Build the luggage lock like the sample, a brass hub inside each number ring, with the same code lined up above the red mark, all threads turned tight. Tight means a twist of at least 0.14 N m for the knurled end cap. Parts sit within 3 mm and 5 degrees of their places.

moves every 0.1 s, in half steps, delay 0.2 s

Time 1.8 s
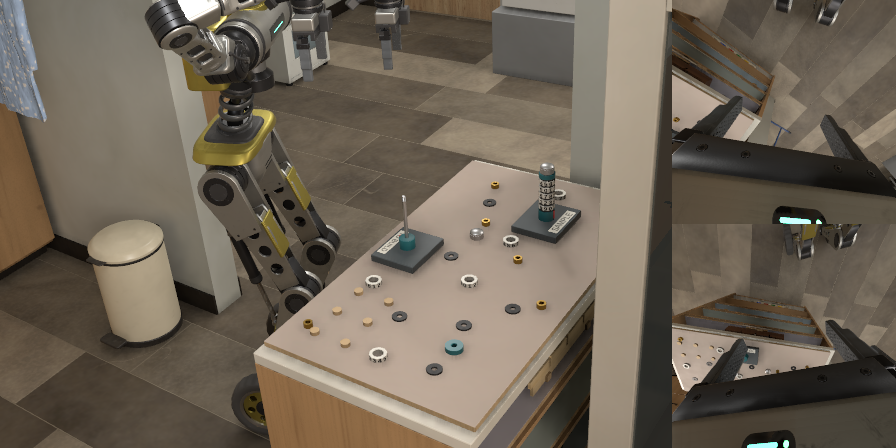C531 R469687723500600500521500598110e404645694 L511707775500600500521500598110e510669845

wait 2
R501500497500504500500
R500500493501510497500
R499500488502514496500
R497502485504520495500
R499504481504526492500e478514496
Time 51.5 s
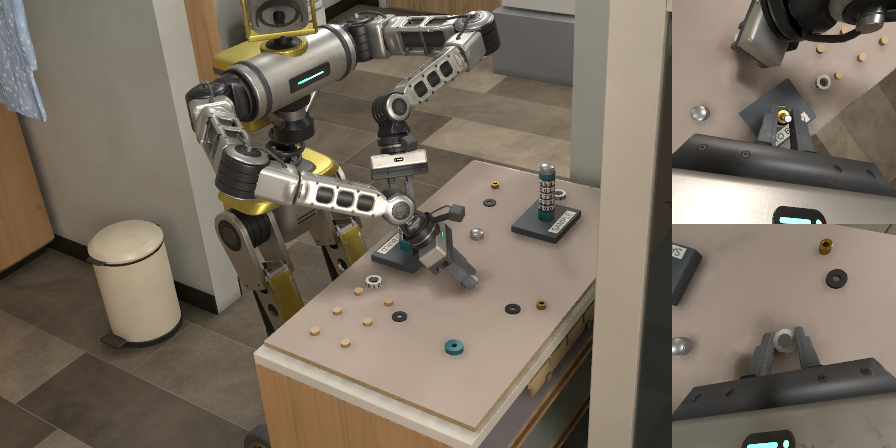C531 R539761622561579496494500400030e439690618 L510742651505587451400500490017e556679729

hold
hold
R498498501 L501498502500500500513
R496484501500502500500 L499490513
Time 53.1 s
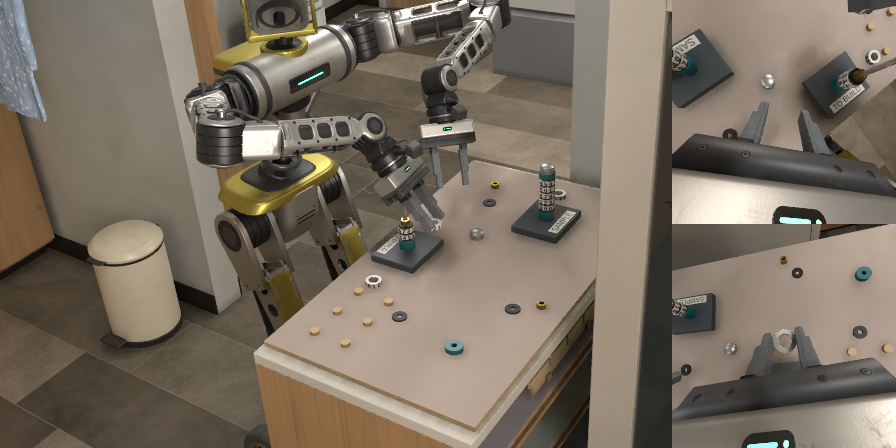C531 R523733634552579466445500416030e433673619 L538741678505587450400500490043e567680769

R464468553501536502500 L562546550e490522564
R467482551501526502500 L550550539e492518549
R472494541500516500500 L535550527e495514528
R481506525500508500500 L519542514
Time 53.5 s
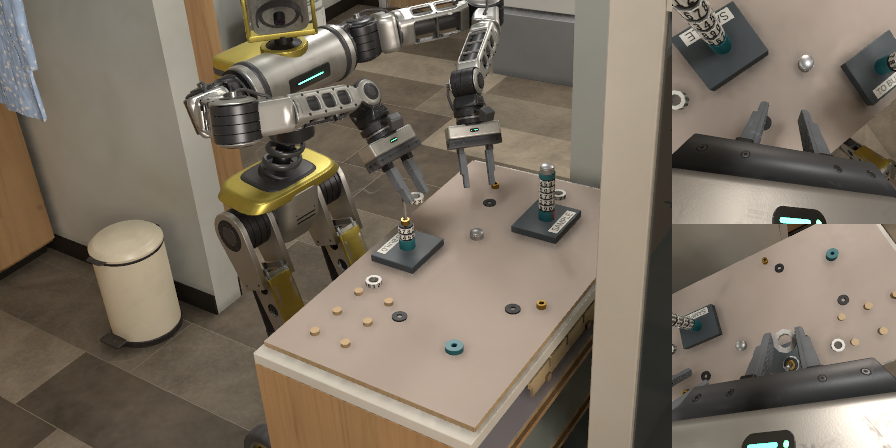C531 R515725645540579453424500435030e441666623 L552749690505587450400500490043e566686785

R490510514501504502500 L505530504
R496510505 L500518500
R500506500 L500508500
L500504500
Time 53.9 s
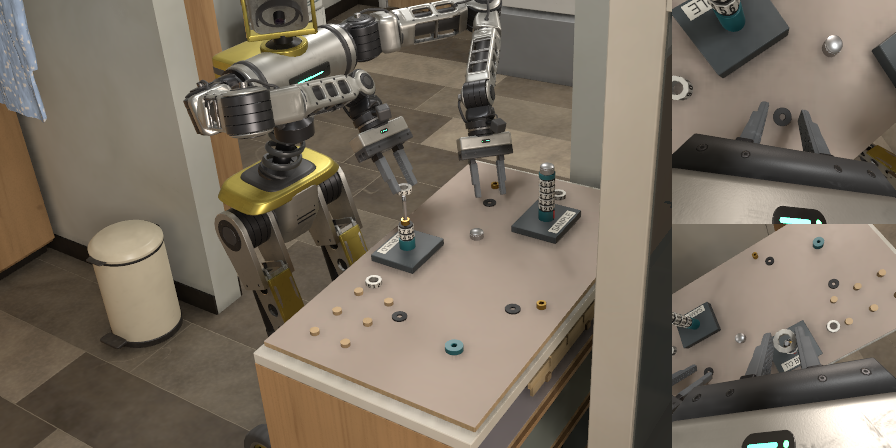C531 R511725651536579450419500441030e445665625 L557758694505587450400500490043e565689789

hold
hold
hold
R500512500 L497508499
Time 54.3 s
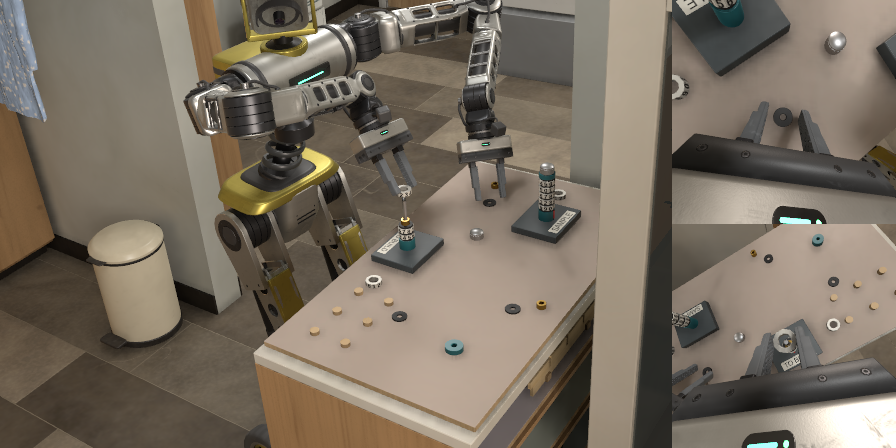C531 R511725651536579450419500441030e445665625 L557760694505587450400500490043e566689788

R500528500 L497516499
R500550500 L500514500
R499562503e515526497 L502506499500500500460
R499556503 L500502500500500500460
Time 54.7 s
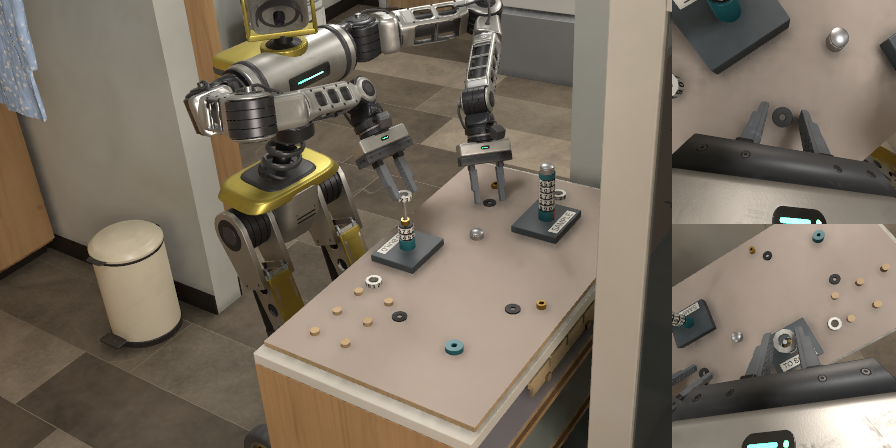C531 R511728651536579450419500441030e446667625 L557761694505587451401500490043e566690788

R500540500 L498502501500500500472
R500526500
R500518500
R500514500 L500502500
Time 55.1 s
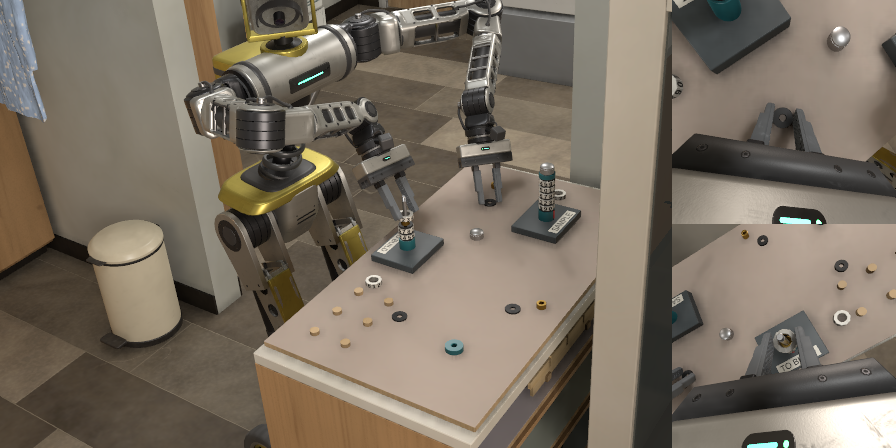C531 R511740651536579450419500441030e449672625 L557762694505587450401500490027e566690788

R500510500500500500512
hold
hold
hold
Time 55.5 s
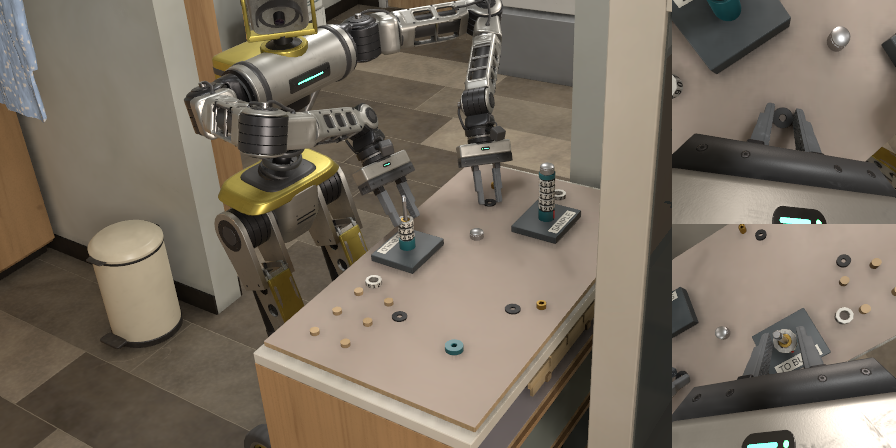C531 R511743651536579450419500441035e450674625 L557762694505587450401500490027e566690788

R500496500 L500498500
R500480500 L499484498
R501462497 L494464494
R511444488499498498500 L481446482
R524436474499494498500e476466500 L465438466
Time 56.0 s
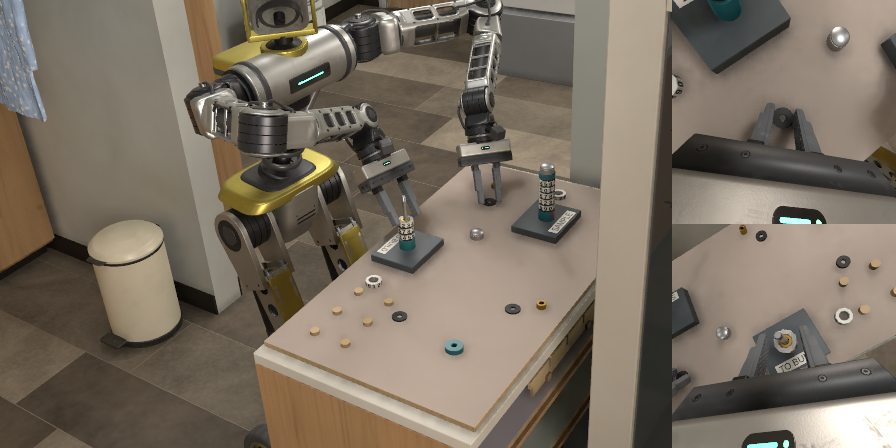C531 R511742651536579450419500441042e450674625 L557762694505587451401500490027e566690788

R547456452499488498500e472478495 L450436454
R568484433499482498489e479502490 L440438446e508464432
R576508423496478498500e488520489 L435442442e505462422
R577520424495476496500e495526489 L434446441e500464421
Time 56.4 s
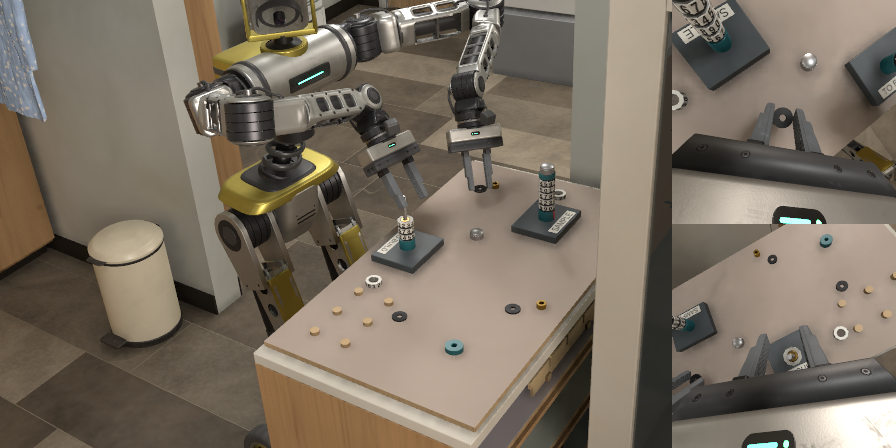C531 R516730646539578451422500437042e445668624 L550748687505587450401500490027e567685782

R574528427497474495500e499532491 L434448441e494468415
R575534428497474495500e506534494 L433450439e487468412
R575538428497474495500e515538497 L430454436e479466411
R574542431497474495500e523540502 L430460436e471468411
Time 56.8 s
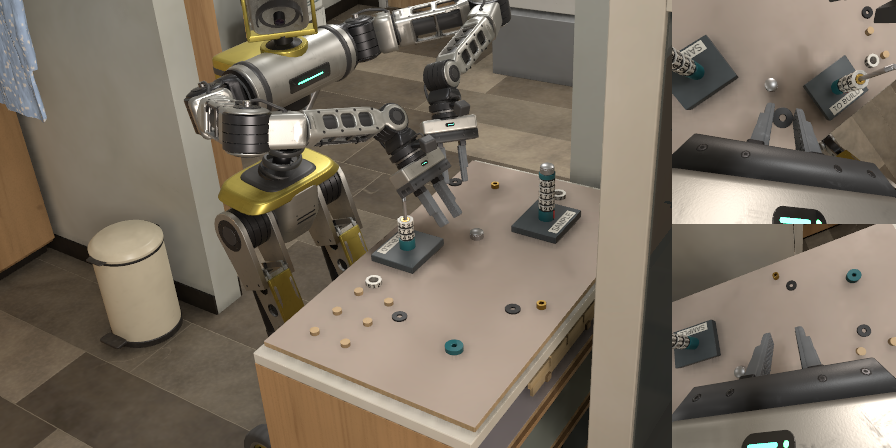C531 R533733629549576457434500425031e443673622 L535736674505587451401500490027e567677764

R574544434497474495500e529540507 L428464435
R575546435497474495500 L429472437
R576548437498476494500 L441484448
R575548443498478494500 L457496461
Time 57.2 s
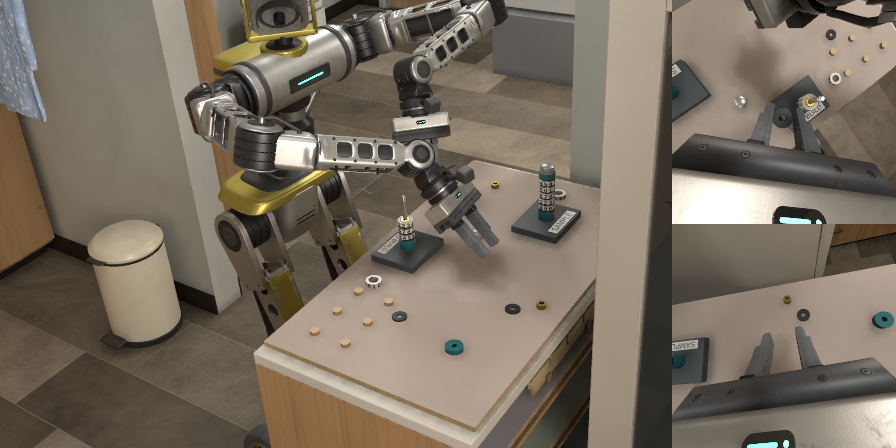C531 R549742614558574466449500414031e448681623 L520727660505587451401500490027e561670744

R568544454497484495500 L476504478
R558542464498490497500 L489508491
R535538481 L498508497
R516536494
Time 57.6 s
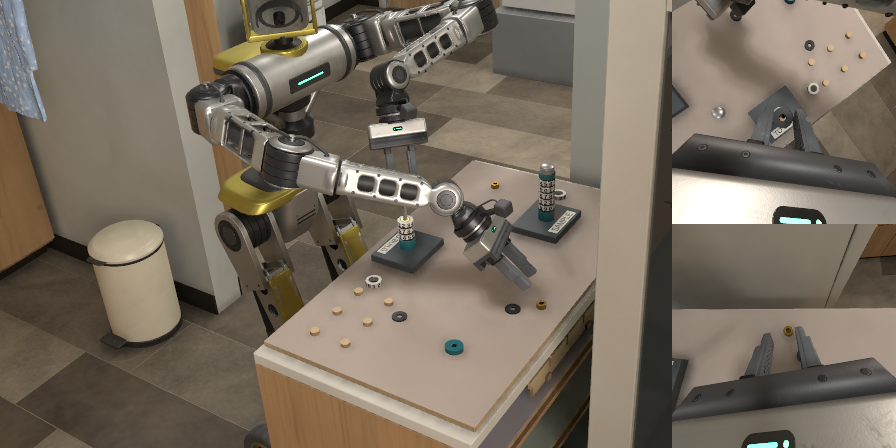C531 R563750602565572474462500407031e460694629 L510725651505587451401500490027e555669732

R504524499 L500502500
R501512502
R501504502
hold
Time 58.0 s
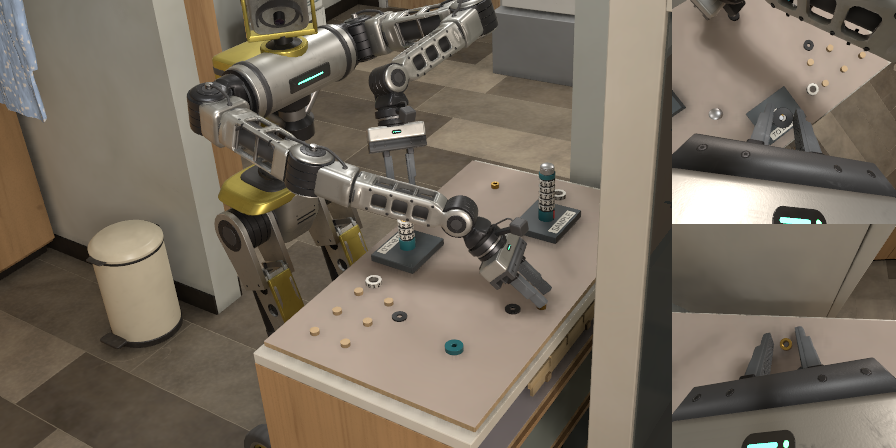C531 R569758598566571475465500406031e467702636 L510726651505587450401500490027e555670731

hold
hold
R498510501 L500504500
R499516503 L501508502
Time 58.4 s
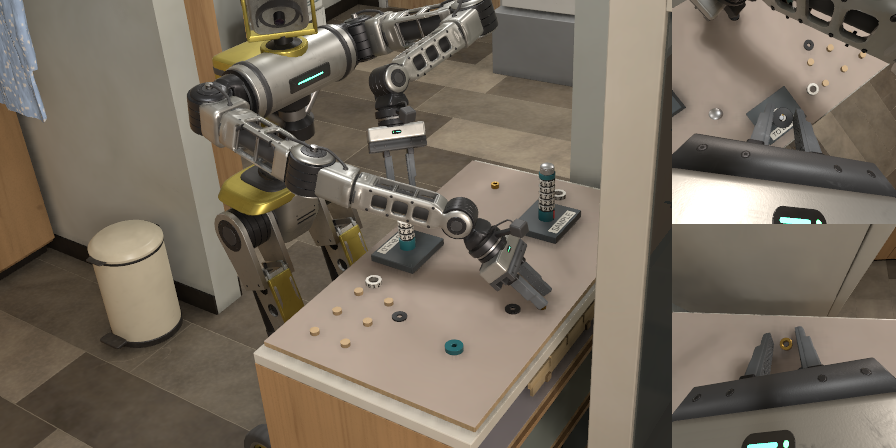C531 R569758599566571475465500406031e467702636 L510726651505587450401500490027e555670731

R498514501 L501514502
R500508500500500500468 L500520500
L500536500
L500550500
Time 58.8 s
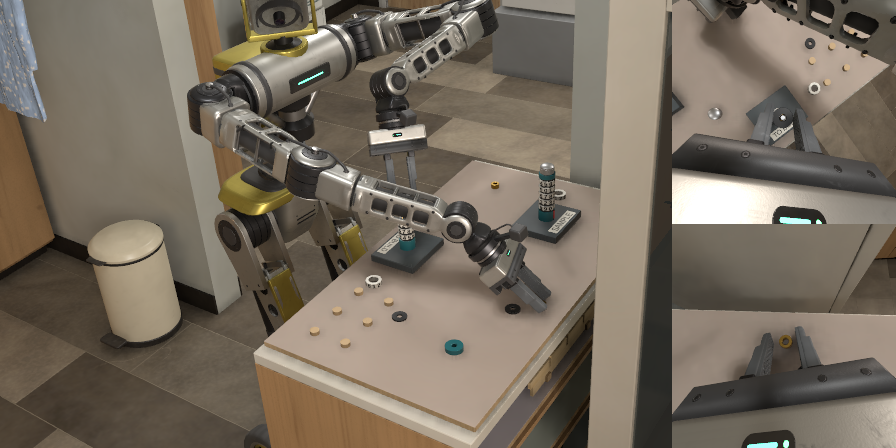C531 R569761599566571475465500406029e467703637 L510728651505587450401500490027e555670731

L500550500
L500542500
L500528500
L500514500500500500513
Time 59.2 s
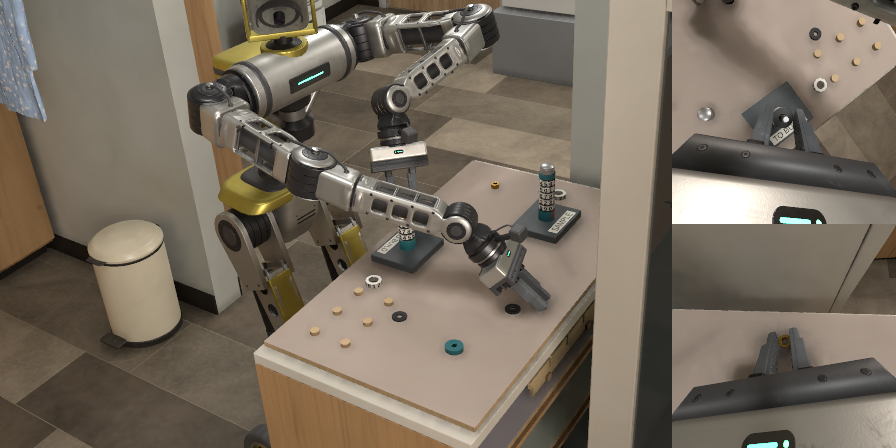C531 R569761599566571475465500406017e467704637 L510737651505587450401500490027e555676730

L500506500
hold
hold
R498498501 L499496503500500500504
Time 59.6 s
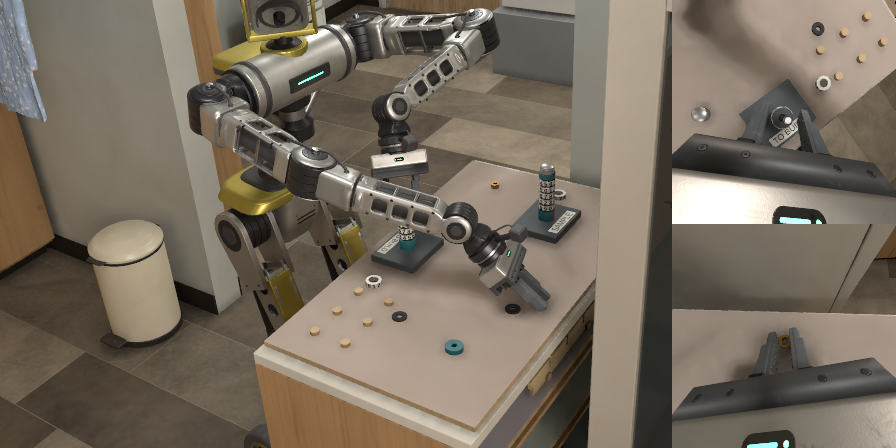C531 R569761599566571475465500406017e467704637 L510741651505587450400500490040e556678729

R495484503 L500486514e501482509
R487468506500498500500 L502476528
R471458517500494500500 L519468543500496500500
R453456531500492500500 L539466551500492500500
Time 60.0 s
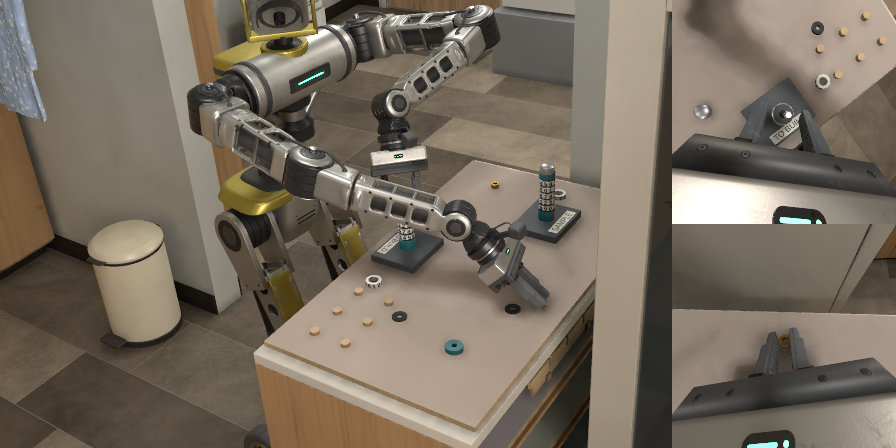C531 R569760599566571475465500406017e466702636 L510740652505587450400500490044e556676730

R439452546500488500500 L561472558500486500500
R433448555501482502500 L577482564500478500500
R432448560501478502500e421448464 L587492565500470500500e526496586
R432448565500476500500e423454472 L593502560500466500500e520500583
